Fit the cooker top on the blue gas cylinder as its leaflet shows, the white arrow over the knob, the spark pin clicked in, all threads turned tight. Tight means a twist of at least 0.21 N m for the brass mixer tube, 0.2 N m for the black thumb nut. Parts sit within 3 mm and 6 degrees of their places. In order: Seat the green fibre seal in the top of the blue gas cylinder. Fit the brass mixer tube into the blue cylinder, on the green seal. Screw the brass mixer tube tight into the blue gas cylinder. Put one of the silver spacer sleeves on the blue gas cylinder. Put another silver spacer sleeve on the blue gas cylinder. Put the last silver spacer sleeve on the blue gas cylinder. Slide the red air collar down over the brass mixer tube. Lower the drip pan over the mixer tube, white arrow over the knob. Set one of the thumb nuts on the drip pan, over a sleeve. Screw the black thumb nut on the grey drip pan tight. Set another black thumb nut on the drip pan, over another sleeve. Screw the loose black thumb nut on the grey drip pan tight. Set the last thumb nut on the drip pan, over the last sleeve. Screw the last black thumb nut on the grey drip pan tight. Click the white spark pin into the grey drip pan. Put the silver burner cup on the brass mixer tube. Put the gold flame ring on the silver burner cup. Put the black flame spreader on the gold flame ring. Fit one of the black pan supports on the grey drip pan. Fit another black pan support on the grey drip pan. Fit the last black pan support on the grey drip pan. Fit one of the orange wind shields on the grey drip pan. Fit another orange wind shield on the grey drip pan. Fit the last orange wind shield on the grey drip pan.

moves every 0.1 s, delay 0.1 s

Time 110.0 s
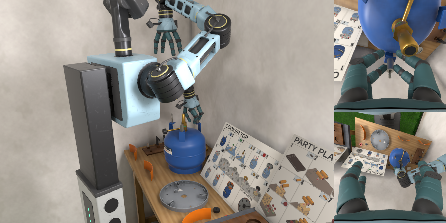C518 R499529553499600500442500581112t519434631i519566631m481566631r481434631e543509502 L528623599517598512442501581023t519519631i519481631m481486629r481514629e448569621

hold
Lm500495500r500505500
Lm500497502r500503502
Lm500499502r500501502
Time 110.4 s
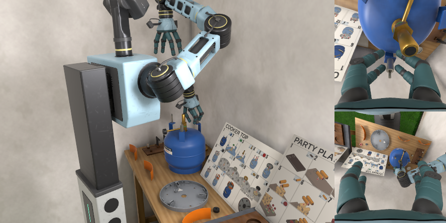C518 R499529553499600500442500581112t519434631i519566631m481566631r481434631e543509502 L528623599517598512442501581023t519519631i519481631m481480629r481520629e448569621

hold
Lm500500501r500500501
Lm500500501r500500501
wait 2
L500492499t500502500i500498500m500499500r500501500
L499483499
L499473502
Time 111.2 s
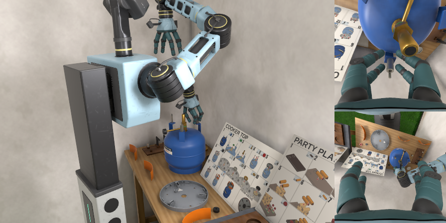C518 R499529553499600500442500581112t519434631i519566631m481566631r481434631e543509502 L528622599517598512442501581024t519520631i519480631m481480631r481520631e448568621

L496469507500499501500
L490474523499497502500
L483484540498496503500
L474501556497495504500
